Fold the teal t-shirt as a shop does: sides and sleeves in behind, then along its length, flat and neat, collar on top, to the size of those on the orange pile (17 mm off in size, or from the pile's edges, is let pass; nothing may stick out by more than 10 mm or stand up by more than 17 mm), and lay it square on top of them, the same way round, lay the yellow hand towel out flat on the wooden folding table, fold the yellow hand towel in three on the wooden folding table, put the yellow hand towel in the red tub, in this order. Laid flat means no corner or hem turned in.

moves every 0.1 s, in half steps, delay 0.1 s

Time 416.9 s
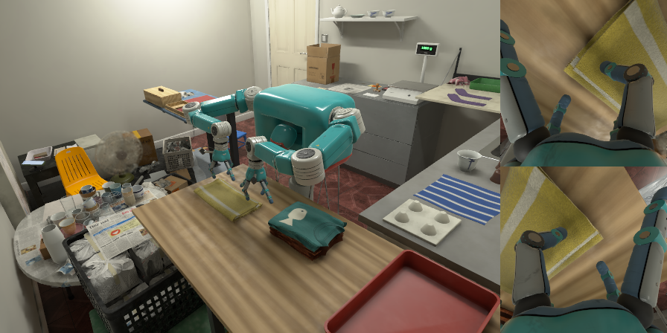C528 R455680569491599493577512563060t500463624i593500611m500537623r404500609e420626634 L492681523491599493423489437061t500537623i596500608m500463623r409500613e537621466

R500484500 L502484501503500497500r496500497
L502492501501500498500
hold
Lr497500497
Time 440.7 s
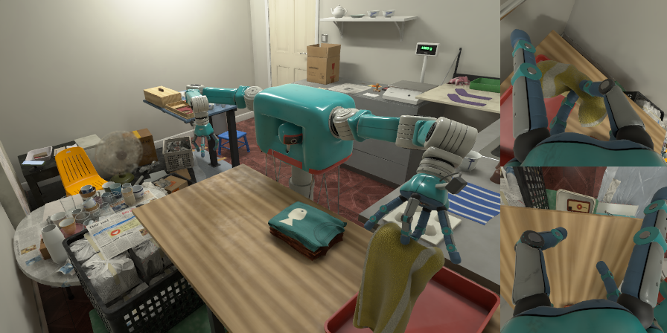C528 R439655586501600500600499499060t500463624i593500611m500537623r404500608e421608656 L565608363450570449441430461003t500501620i583500619m500485620r425500622e610594457

hold
L500506498
L498516496
L496522494
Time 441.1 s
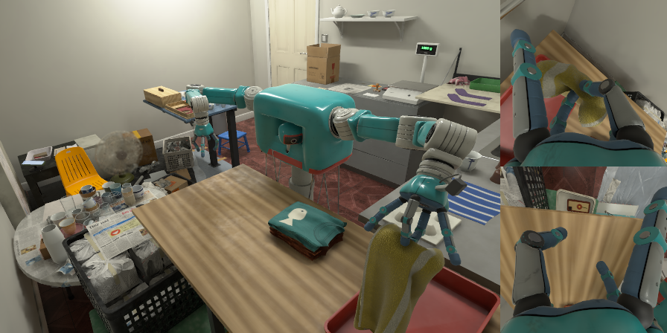C528 R439655586501600500600499499060t500463624i593500611m500537623r404500608e421608656 L565610363450570449441430461003t500501620i583500619m500485620r425500622e610594456

L496524494502500502500
L498526496
L498526496
L500528498502500500500
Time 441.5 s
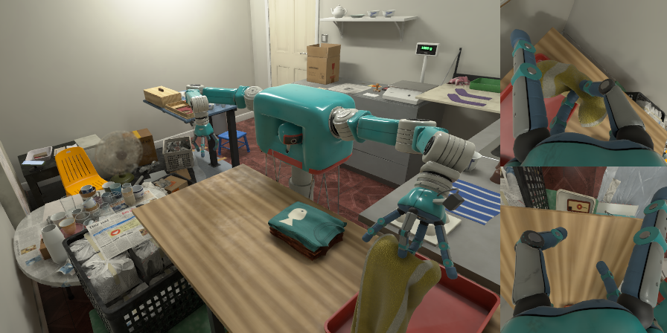C528 R439655586501600500600499499060t500463624i593500611m500537623r404500608e421608656 L564616361450570450441429460003t500501620i583500619m500485620r425500622e609597456

L500532498
L500534500502500500500
L504534502504500500500
L508532505504500498500
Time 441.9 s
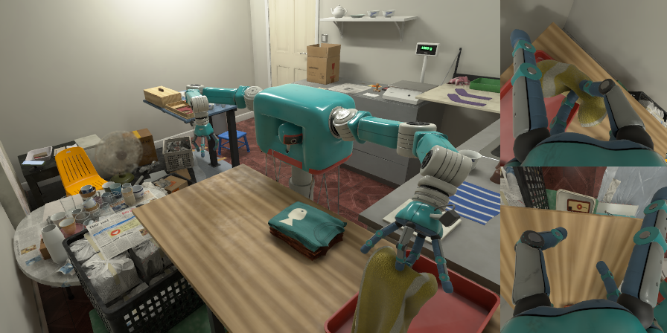C528 R439655586501600500600499499060t500463624i593500611m500537623r404500608e421608656 L564624361450571451441430459003t500501620i583500619m500485620r425500622e610600456

L510534507506500496500
L511534509506498496500
L513536511506498496500
L517534513506500496500
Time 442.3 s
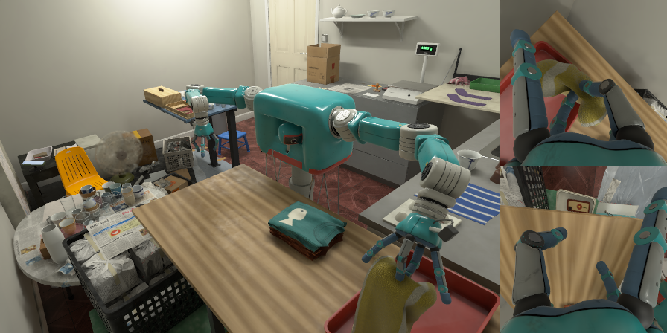C528 R439655586501600500600499499060t500463624i593500611m500537623r404500608e421608656 L566632362452575454439434456003t500501620i583500619m500485620r425500622e613601456

L519532513506500494500
L519532515508498495500
L519532517508498495500
L523532518509500493500
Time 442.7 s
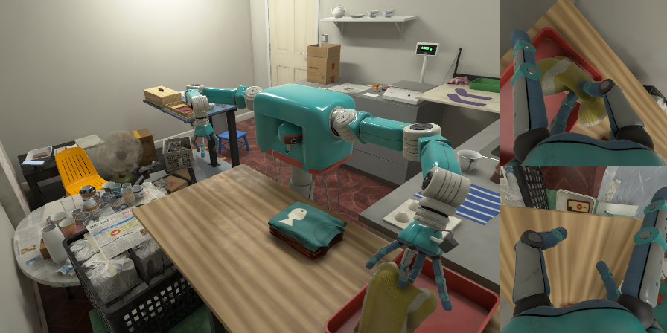C528 R439655586501600500600499499060t500463624i593500611m500537623r404500608e421608656 L570640366455579458437439452003t500501620i583500619m500485620r425500622e616602457

L525532520509500493500
L523532520508500495500
L525532520508498495500
L525532520509498493500m500531477
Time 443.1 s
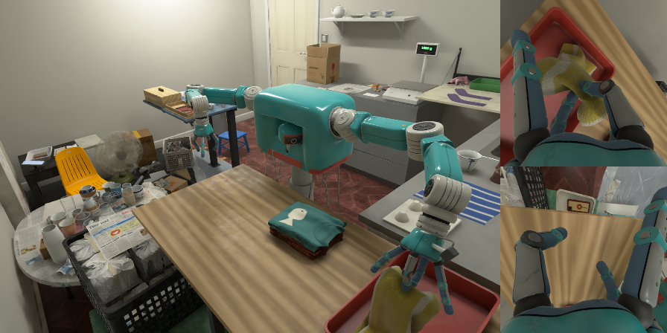C528 R439655586501600500600499499060t500463624i593500611m500537623r404500608e421608656 L575648370460584463434445449003t500501620i583500619m500484620r425500622e619602459

L523530520509500493500
L523530520511500493500
L525530520511500491500
L525530520509500491500
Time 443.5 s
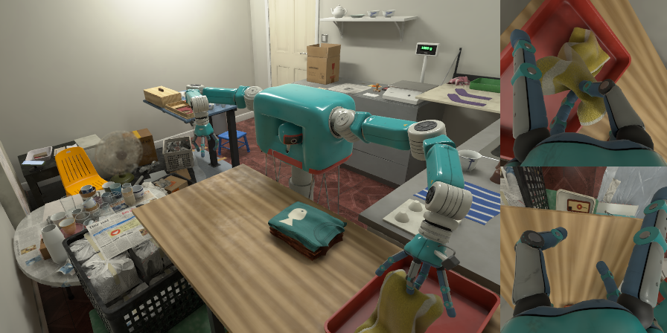C528 R439655586501600500600499499060t500463624i593500611m500537623r404500608e421608656 L579654373464588468431452445003t500501620i583500619m500484620r425500622e620602460

L525530520509498491500
L525528520511498493500t500480483
L523528520511500493500
L523528520509500493500
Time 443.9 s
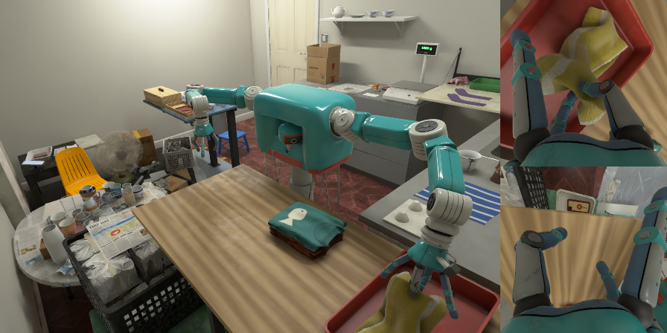C528 R439655586501600500600499499060t500463624i593500611m500537623r404500608e421608656 L585661378470592474429460442003t500500620i583500619m500484621r425500622e622602460

L523526520509500491500
L523526520509500491500
L521526517509500493500
L521526517509500493500
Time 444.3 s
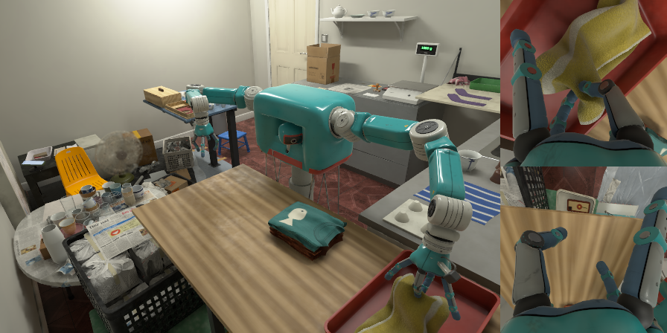C528 R439655586501600500600499499060t500463624i593500611m500537623r404500608e421608656 L590669382476595481426469440003t500500619i583500619m500484621r425500622e623603461

L521524517509500491500
L521524517509498491500m500532476
L521522515509498491500
L519522515507500490500
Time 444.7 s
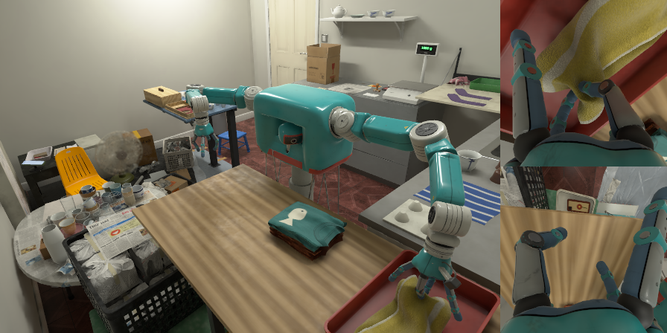C528 R439655586501600500600499499060t500463624i593500611m500537623r404500608e421608656 L595674386483598487425478438003t500500619i583500619m500484621r425500622e623604461

L517520515507500490500
L517518513507500492500
L517518513507500492500
L515518513507500492500
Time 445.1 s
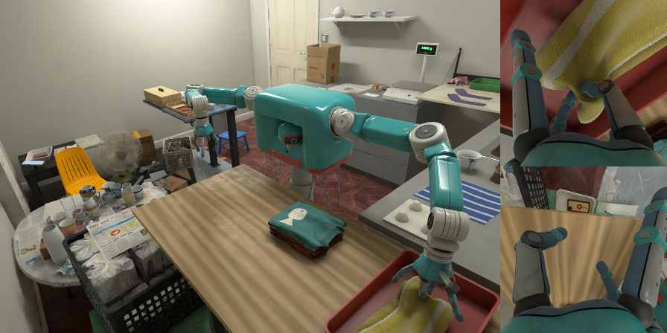C528 R439655586501600500600499499060t500463624i593500611m500537623r404500608e421608656 L598679388488599491424485437003t500500619i583500619m500483621r425500622e623605461

L513516511507500492500
L513514511504500494500
L511514509504500494500
L511512509504500494500
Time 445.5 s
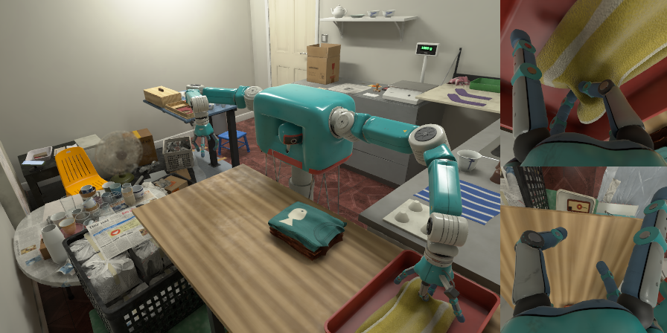C528 R439655586501600500600499499060t500463624i593500611m500537623r404500608e421608656 L601683391493600495423492437003t500499619i583500619m500483621r425500622e623606460

L510510507504500496500
L506506506
hold
hold
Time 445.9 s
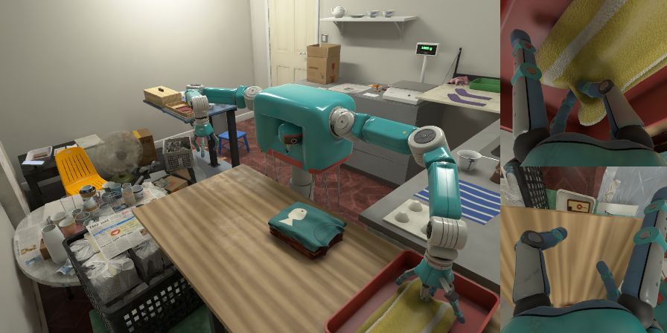C528 R439655586501600500600499499060t500463624i593500611m500537623r404500608e421608656 L602685392496600497423495437003t500499619i583500619m500483621r425500622e623608460

hold
L502504500502498496500
L504510502503498492500
L504512504505498492500
L504510504
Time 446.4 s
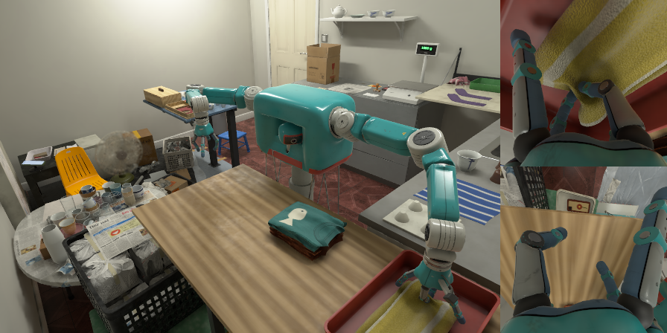C528 R439655586501600500600499499060t500463624i593500611m500537623r404500608e421608656 L603687392499600498423498436003t500499619i583500619m500483621r425500622e622609459

L504506502502500498500m500533475
hold
hold
hold
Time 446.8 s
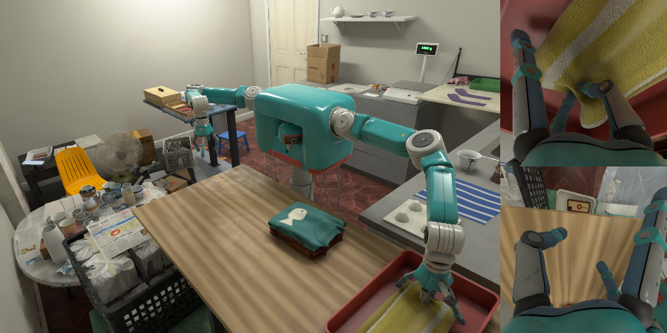C528 R439655586501600500600499499060t500463624i593500611m500537623r404500608e421608656 L603688393501600500423500436003t500499619i583500619m500483621r425500622e621610459

L502500502
L504500504500502502500t500490491i504500497m500525483r495500497
L508500507t500510501i510500493m500507496r488500494
L510500507500500500500t500526504i509500493m500491501r480500487
L509498509t500525504i508500494m500487502
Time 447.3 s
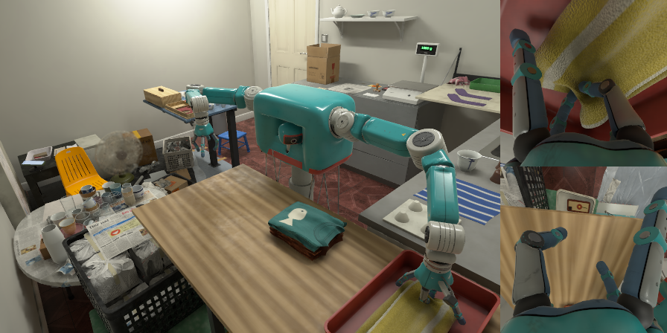C528 R439655586501600500600499499060t500463624i593500611m500537623r404500608e421608656 L604688393500600500422500437004t500501619i584500618m500484621r421500620e622609459

L507498509t500527503m500484503
L508498507t500521501r494500495
L508498505t500516501m500496501r497500497
L508500507t500510501i503500497r497500497
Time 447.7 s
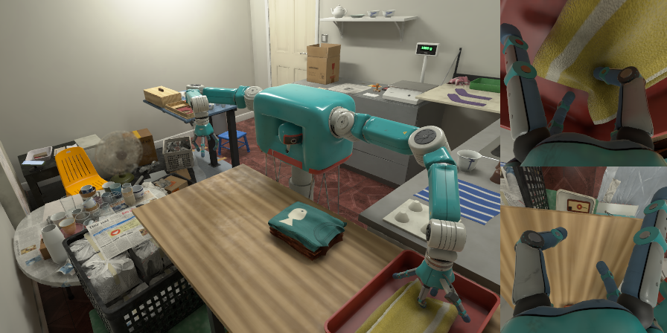C528 R439655586501600500600499499060t500463624i593500611m500537623r404500608e421608656 L606688395500600500423500437045t500530622i590500614m500471623r407500611e623608460

L508500507t500505501i503500497m500501500r498500498
L508498507t500502501r498500498
L506498504t500498501i504500497m500501500r498500498
Lt500496501
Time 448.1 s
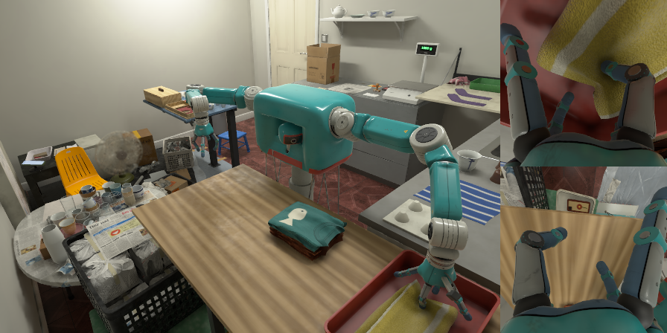C528 R439655586501600500600499499060t500463624i593500611m500537623r404500608e421608656 L607688396500600500423500437055t500539623i590500614m500470623r407500611e625606461

L502498502t500494501i503500497
L502490502t500493500i503500497r498500498
L502482502t500493500i504500496
L500468500t500494499r498500498
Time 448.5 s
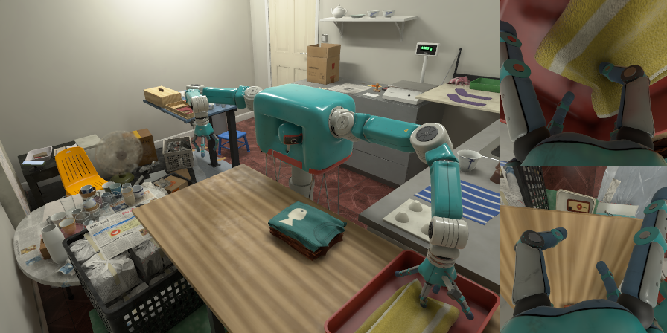C528 R439655586501600500600499499060t500463624i593500611m500537623r404500608e421608656 L607687396500600500423500437049t500534624i592500612m500471623r408500612e625606461

L500458498t500495499i503500498r496500496
L500470500t500498500
L500488500t500501500
L502498500t500501500
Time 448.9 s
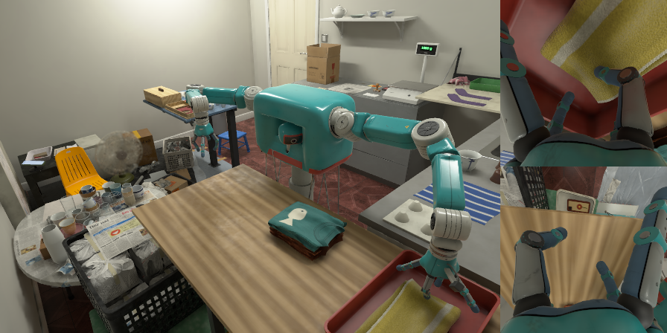C528 R439654586501600500600499499060t500463624i593500611m500537623r404500608e421608656 L607681396500600500423500437043t500527623i597500608m500471623r408500613e626603462

hold
L502496502
L500482500498500502500
L500468500496502506500
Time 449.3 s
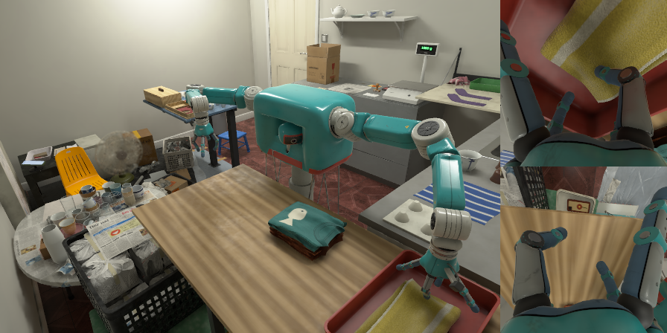C528 R439655586501600500600499499060t500463624i593500611m500537623r404500608e421608656 L607680396500600500423500437044t500528623i597500608m500471623r408500612e626602463

L498458500495504508500
L496454500495504508500
L496448498493504510500
L494448498491504511500
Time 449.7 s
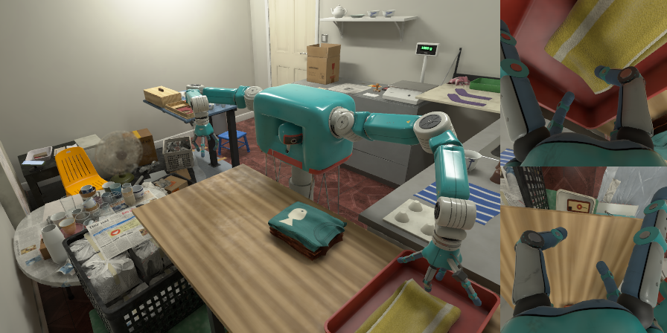C528 R439654586500600500600500499060t500463624i593500611m500537623r404500608e421608656 L606672396495600496421493439044t500528623i596500608m500471623r408500612e628596466

L494446496487508513500
L490446495483512517500
L488446495481512519500
L484450495481512519500
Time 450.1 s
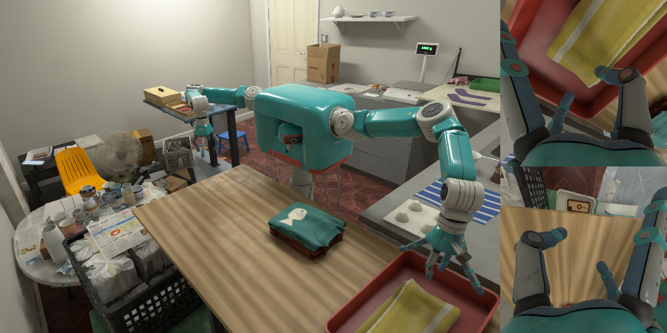C528 R439654586501600500600499499060t500463624i593500611m500537623r404500608e421608656 L605662394485598488419481444044t500528623i596500608m500471623r408500612e630591469

L482452495481514519500
L480454495481514519500
L478456494481512519500
L476460494483510519500
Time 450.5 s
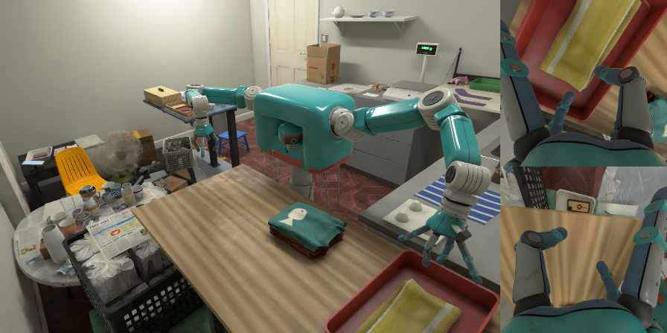C528 R439655586501600500600499499060t500463624i593500611m500537623r404500608e421608656 L600652393470592476418462457044t500528623i596500608m500471623r408500612e633584474

L476468494485510517500
L478472494487510513500
L480478495487510511500
L484482495489506509500
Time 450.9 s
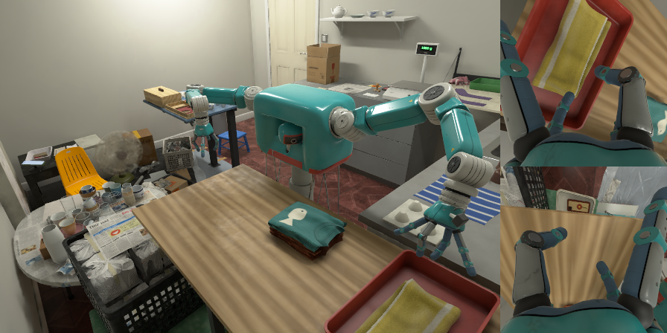C528 R439654586501600500600499499060t500463624i593500611m500537623r404500608e421608656 L594644391456584468421447469044t500528623i596500608m500471623r408500612e634581477

L492488497494504506500
L498494500
hold
hold
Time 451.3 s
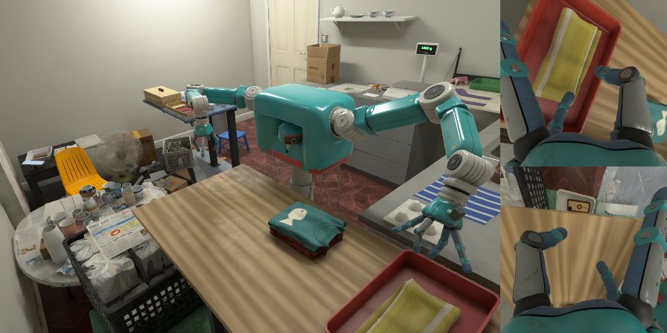C528 R439654586501600500600499499060t500463624i593500611m500537623r404500608e421608656 L592642390453581466422443474044t500528623i596500608m500471623r408500612e635581478

hold
L500500498502494502500t500496500m500505500
L498502494502486502500t500495500
L497502492500482502500t500495500m500505500
L497504490500480502500t500495500m500506500
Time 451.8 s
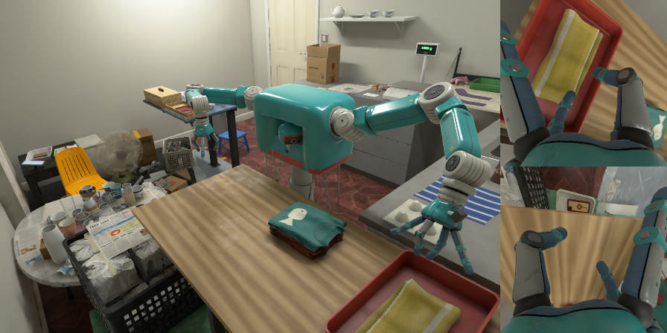C528 R439654586500600500600500499060t500463624i593500611m500537623r404500608e421608656 L592643389455581462425443467035t500524623i596500608m500475623r408500612e634581478

L499504488500480502500t500495500m500505500
L497506488500478502500t500495500m500506500
L497506488500476502500t500495500m500506500
L495506486502474502500t500495500m500506500
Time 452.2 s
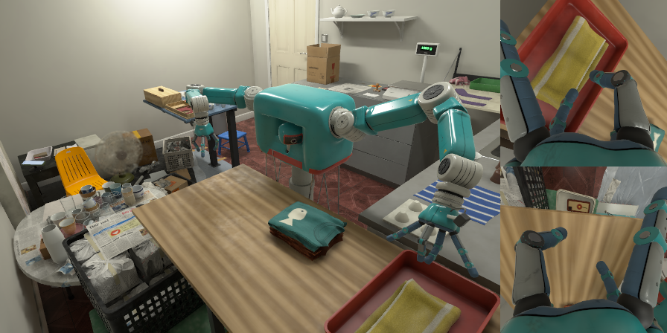C528 R439654586500600500600500499060t500463624i593500611m500537623r404500608e421608656 L591644386460580455432441455024t500518623i596500608m500481624r408500612e634581477

L495506484502472504500t500495500m500506500
L495508484500470504500t500495500m500506500e497508492
L495510484500470502500t500495500m500506500
L495510484500468502500t500495500m500506500
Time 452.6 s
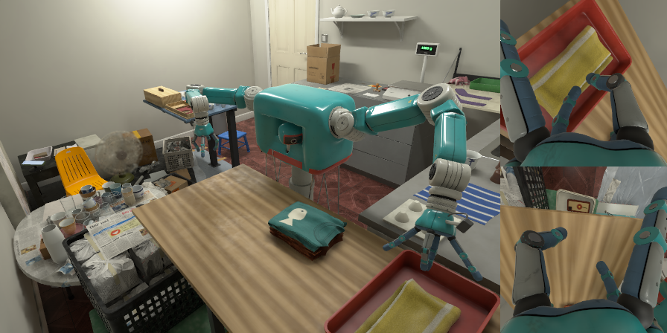C528 R439655586500600500600500499060t500463624i593500611m500537623r404500608e421608656 L590646383467580449443441443013t500513623i596500608m500487624r408500612e633582476

L495512482502466504500t500495500m500506499
L493514481502466504500t500495500m500507499
L493514481502466504500t500495500m500506500
L495514482500464504500t500495500m500505500
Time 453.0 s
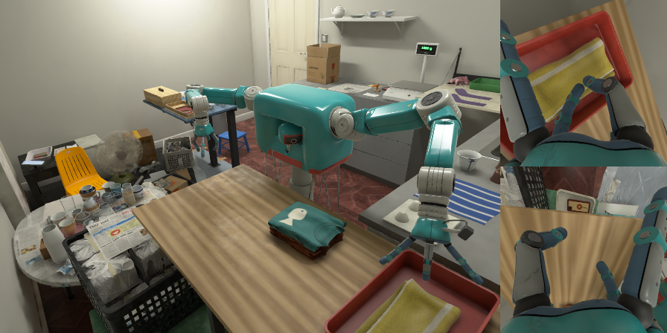C528 R439654586500600500600500499060t500463624i593500611m500537623r404500608e421608656 L589649379479580444460440431000t500507623i596500608m500493623r408500612e631585472

L493512479500464504500t500492496i499500501m500511494r497500497
L493514479500464504500t500482488i497500503m500525481r499500499
L494514477500466502500t500489494i494500505m500516490r505500504
L494514477498468502500t500496497i494500505m500507496r507500505
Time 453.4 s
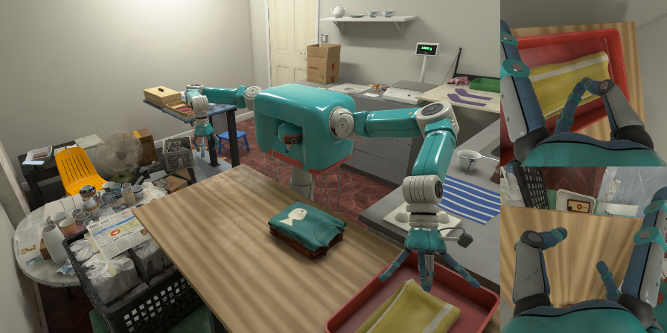C528 R439654586500600500600500499060t500463624i593500611m500537623r404500608e421608656 L588654373494580440484440422000t500504623i594500611m500496623r410500614e628595466

L492514477496470502500t500497498i494500505m500505497r503500502
L492514477496470502500i495500503r499500500
L492516477498472502500t500497498i498500501r498500499
L490518477498472502500m500505497r499500499
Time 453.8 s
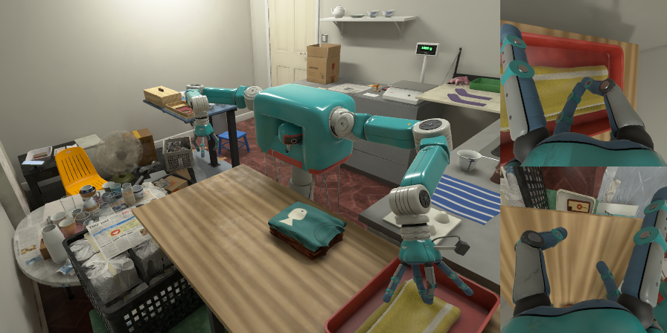C528 R439654586500600500600500499060t500463624i593500611m500537623r404500608e421608656 L587657369505579438500438421000t500505623i588500615m500495623r412500616e625602462

L492518477496472502500i498500501r498500498
L492518477496472502500i498500501e459534477
L493520479498474502500r500500499e457528479
L493520481498474502500r503500502
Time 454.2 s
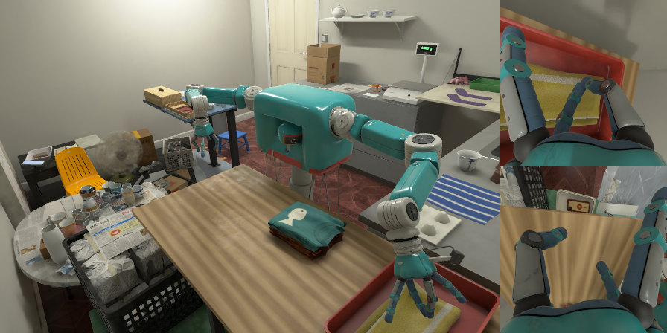C528 R439654586500600500600500499060t500463624i593500611m500537623r404500608e421607656 L585661364516578439517437424000t500505623i586500616m500495623r411500614e618611457

L493520483496476502500t500497498r503500502
L495520486496476502500
L497522490498476502500
L497522492498480500500m500504497
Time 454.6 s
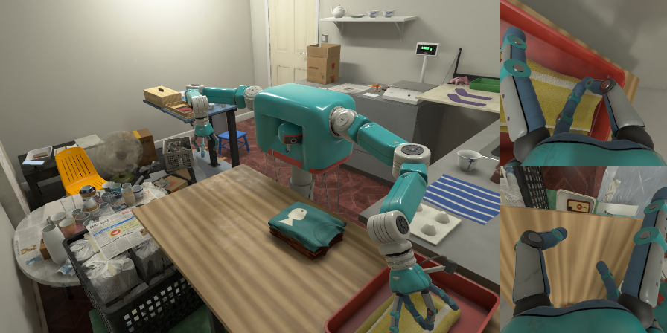C528 R439655586501600500600499499060t500463624i593500611m500537623r404500608e421607656 L584667361527577442532436430000t500506623i586500616m500496623r414500616e609617454

L498524494498486500500t500497498
L500526496
L500528496
L500530498500500500500
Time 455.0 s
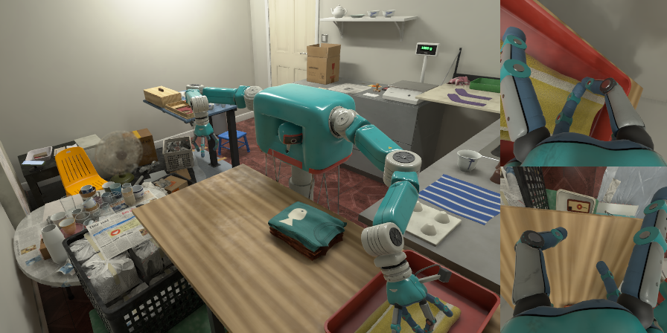C528 R439655586501600500600499499060t500463624i593500611m500537623r404500608e421607656 L583673359531576444538435434000t500505622i586500616m500495623r414500616e602621452

L500528498m500504498
L500524500
L502512500t500498499
L502502500
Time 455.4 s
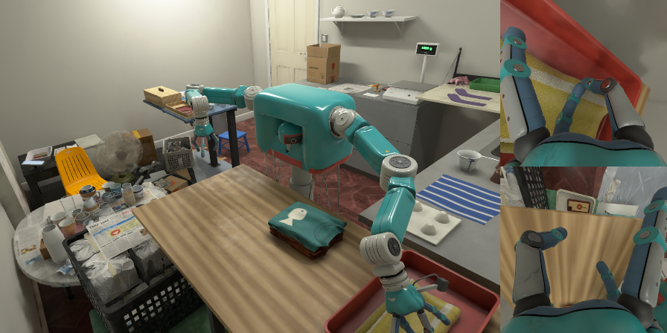C528 R439655586501600500600499499060t500463624i593500611m500537623r404500608e421607656 L583679359532576444538436434000t500505622i586500616m500495623r414500616e600625452

hold
hold
L500504502
L500512502t500498498
L500518502
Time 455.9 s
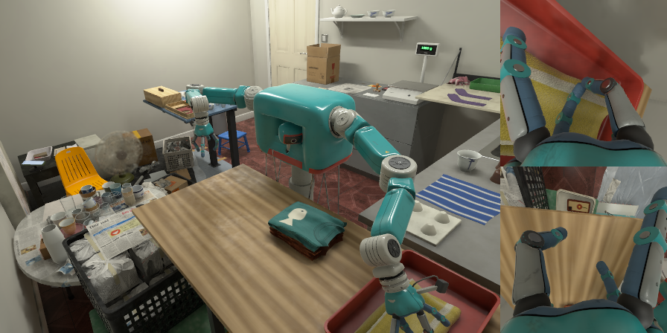C528 R439655586501600500600499499060t500463624i593500611m500537623r404500608e421607656 L583680359531576444538436433000t500506622i586500616m500495623r414500616e599626452

L500516502
L500514504
L498512506t500493497i501500499m500511494r499500500
L495512508t500482489i501500500m500525481r501500500
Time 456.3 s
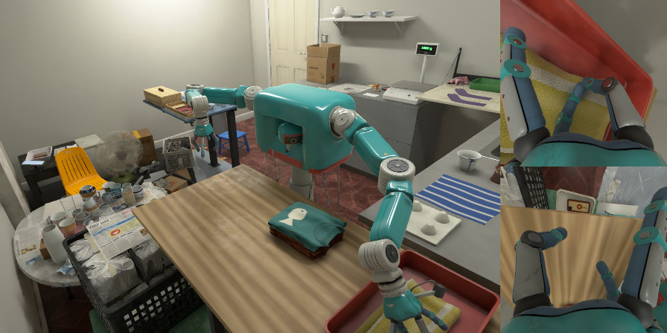C528 R439655586501600500600499499060t500463624i593500611m500537623r404500608e421607656 L583684360532576444538435434000t500506622i586500616m500496622r413500616e599628452

L495510508t500474480i497500502m500534466r504500502
L498508506t500474479i496500503m500534466r503500502
L498504504i494500503m500535466r506500503
Lt500475479i494500503r506500503
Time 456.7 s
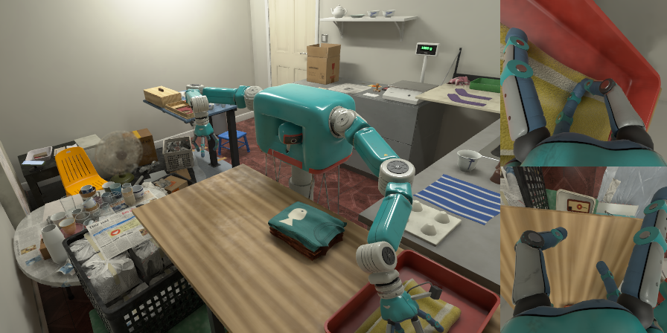C528 R439655586501600500600499499060t500463624i593500611m500537623r404500608e421607656 L582686361531576444538435434000t500503622i584500618m500497622r416500617e599628453

L500500502i494500503r506500503
Li495500503m500535465r505500503
Lt500474480i496500502m500536465
hold
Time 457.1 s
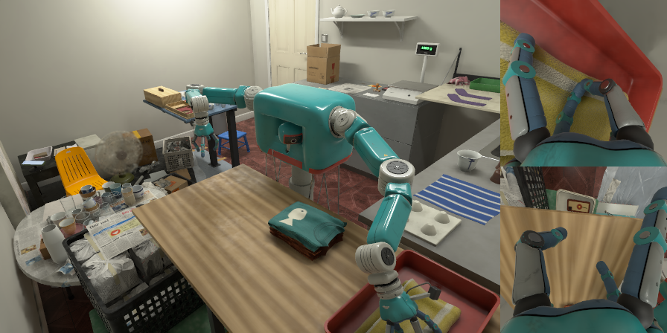C528 R439655586501600500600499499060t500463624i593500611m500537623r404500608e421607656 L581687361531576444538436434000t500503622i577500621m500496622r423500621e599629453

Lr502500501
Lt500475479m500537464r501500500
L500498502
L498500504502498500500
L498500506m500537463
L498500506
